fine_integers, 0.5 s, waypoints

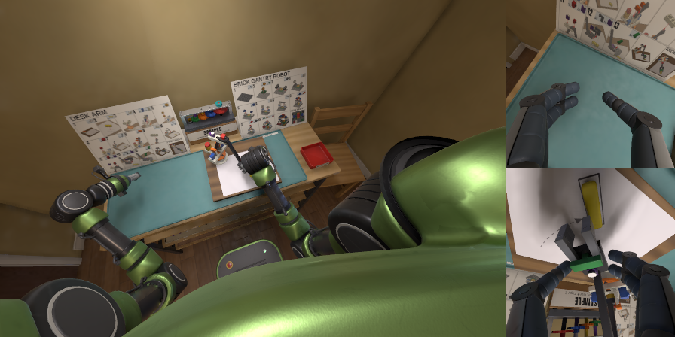R 494 -139 97, 36 22 -91, -51 86 0, 51, tips 0 -35 145, 12 34 147, -12 33 147. L 543 362 142, 57 12 -81, 33 -94 9, 34, tips 0 26 145, 12 -24 146, -12 -26 146. Base. Camera 95 -21 771, 47 -17 -87, -33 -94 0
49392,-13899,9708,-7234,26168,1632,5147,0,-3502,14510,1152,3373,14661,-1151,3336,14655,54251,36178,14205,-29235,-5326,-9585,3370,0,2590,14542,1151,-2416,14598,-1152,-2564,14618,0,0,0

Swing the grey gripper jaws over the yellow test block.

47837,-12082,9690,-5487,26532,1210,5032,0,-3441,14491,1151,3397,14662,-1151,3347,14661,54287,36178,14190,-29240,-5326,-9586,3365,0,2654,14538,1152,-2407,14591,-1151,-2617,14664,-4,-4,-1
